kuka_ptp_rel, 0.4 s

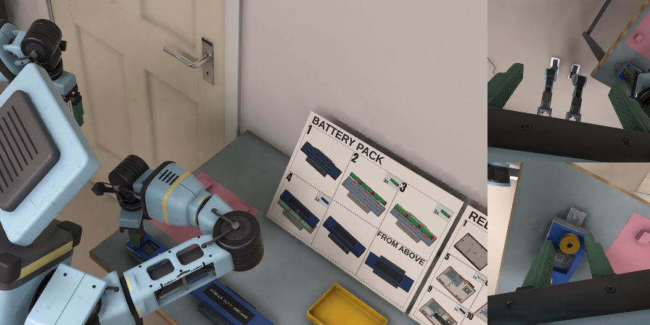R joints 132 44 -98 126 -83 85 152, 404 -164 905, 0 0 -100, 94 33 0, 38. L joints 144 16 -72 84 -69 115 -104, 466 60 1155, 0 0 -100, 0 -100 0, 110. Torso joints 355. Base. Camera -590 -871 2437, 63 27 -73, 42 -91 2

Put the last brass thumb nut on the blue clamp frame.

R: PTP_REL {A1 0.29, A2 0.16, A3 2.17, A4 -0.31, A5 1.59, A6 1.83, A7 -15.52}
